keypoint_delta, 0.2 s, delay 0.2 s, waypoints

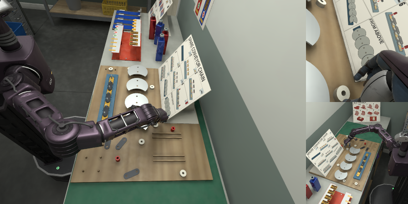R 85 648 391, 0 100 0, 68 0 73, 22, tips 13 15 104, 13 64 105, 5 36 62, -8 34 55, -18 33 50. Base. Camera 1527, 8 78 61, 99 -11 0

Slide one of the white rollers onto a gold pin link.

R500526500498499496504499503t499500500i500500500m500500500r500500500l500500500 B500500500
